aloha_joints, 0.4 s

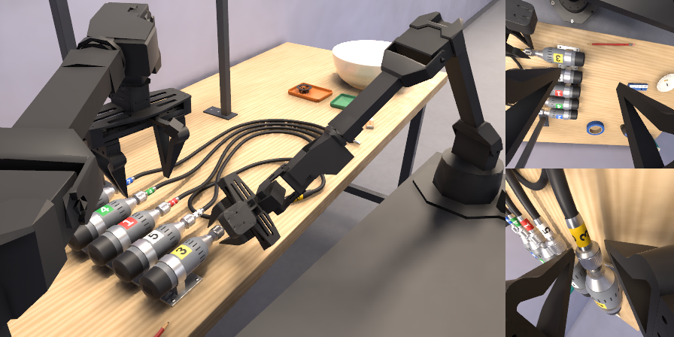R joints 67 33 97 -65 29 20, 361 6 46, 62 33 -71, -75 -3 -66, 36. L joints 51 4 80 -2 98 50, 303 186 284, 1 4 -100, 0 100 4, 66. Camera -145 470 613, 57 -63 -53, -75 -66 0
[0.881, 0.070, 1.392, -0.034, 1.704, 0.877, 1.00, 1.165, 0.568, 1.687, -1.134, 0.503, 0.355, 0.54]

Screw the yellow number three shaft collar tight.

[0.881, 0.070, 1.392, -0.034, 1.704, 0.877, 1.00, 1.254, 0.647, 1.778, -1.797, 0.755, 0.926, 0.41]
